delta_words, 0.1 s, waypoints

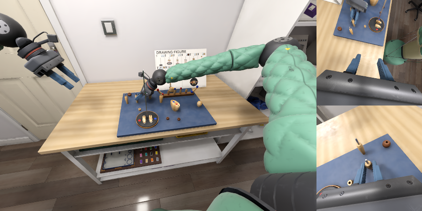R -134 421 579, -70 71 7, 10 0 99, 19. L -354 222 408, 50 86 8, 15 0 -99, 49. Camera 484, 0 65 76, 100 0 0

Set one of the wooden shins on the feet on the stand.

R up 1 tipleft 1 close 19 L right 0 tipaway 0
